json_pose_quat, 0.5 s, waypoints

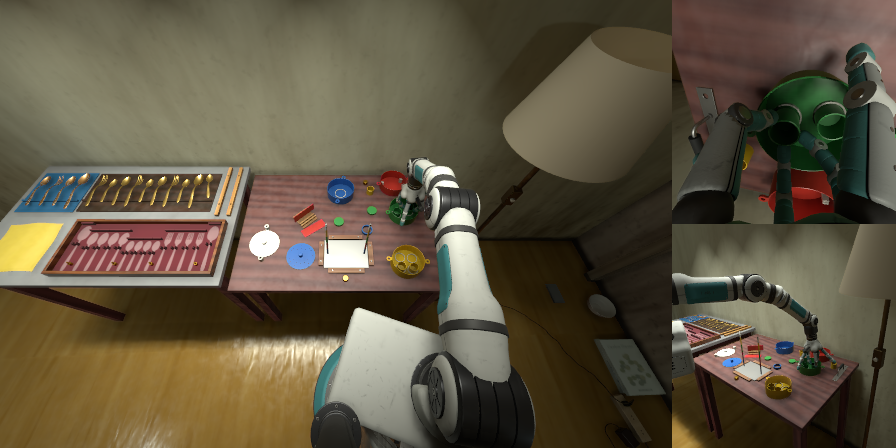R 768 110 49, 6 -12 -99, 47 88 -8, 35, tips 0 -25 147, 99 -32 140, 15 21 147, -15 21 146, -105 -34 136. Base. Camera 11 210 968, 51 17 -84, 32 -95 0
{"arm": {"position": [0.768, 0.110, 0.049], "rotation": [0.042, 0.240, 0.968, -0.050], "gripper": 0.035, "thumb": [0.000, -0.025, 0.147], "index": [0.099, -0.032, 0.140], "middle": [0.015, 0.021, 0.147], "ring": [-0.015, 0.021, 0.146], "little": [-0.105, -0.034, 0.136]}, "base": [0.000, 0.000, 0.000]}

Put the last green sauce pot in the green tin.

{"arm": {"position": [0.768, 0.110, 0.041], "rotation": [0.043, 0.240, 0.968, -0.049], "gripper": 0.021, "thumb": [0.000, -0.020, 0.145], "index": [0.100, -0.032, 0.140], "middle": [0.012, 0.016, 0.145], "ring": [-0.013, 0.018, 0.145], "little": [-0.104, -0.034, 0.137]}}
